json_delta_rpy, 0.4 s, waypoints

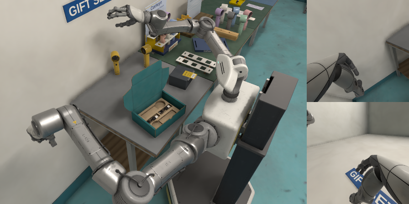R 692 0 397, 79 52 -32, -1 53 85, 70, tips 12 8 134, 26 94 136, 7 94 135, -11 43 71. L 561 588 172, 0 0 -100, -100 0 0, 6, tips 17 -35 123, 18 -67 124, 7 -47 80, -11 -44 71. Base. Camera -93 815 963, 39 -58 -71, -83 -56 0

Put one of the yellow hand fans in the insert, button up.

{"right": {"position": {"x": 3.3, "y": -19.4, "z": -15.3}, "rotation": {"roll": -16.2, "pitch": -16.0, "yaw": 15.1}, "thumb": {"thumb_x": 0.0, "thumb_y": 0.2, "thumb_z": -0.5}, "index": {"index_x": 0.0, "index_y": 0.1, "index_z": 0.0}, "middle": {"middle_x": 0.5, "middle_y": 0.1, "middle_z": 0.1}, "ring": {"ring_x": 0.0, "ring_y": -0.7, "ring_z": 0.0}}, "left": {"position": {"x": -0.2, "y": 0.0, "z": 0.2}, "rotation": {"roll": 0.1, "pitch": 0.0, "yaw": 0.0}, "thumb": {"thumb_x": 0.2, "thumb_y": -0.1, "thumb_z": 0.0}, "index": {"index_x": 0.1, "index_y": 0.6, "index_z": 0.5}, "middle": {"middle_x": -0.1, "middle_y": -0.3, "middle_z": -0.1}, "ring": {"ring_x": 0.0, "ring_y": 0.0, "ring_z": 0.1}}, "base": {"forward": -0.1, "left": -0.1, "turn_left": 0.0}}
